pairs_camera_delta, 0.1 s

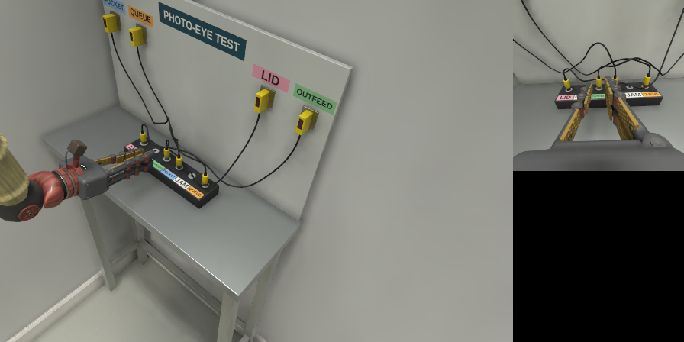R -285 -35 831, 56 -31 77, 79 49 -37, 26. Camera 663, 13 -72 -68

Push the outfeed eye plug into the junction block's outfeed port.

position x=-15 y=-2 z=-37 rotation rx=+0.0 ry=+0.2 rz=+0.1 grip=+24
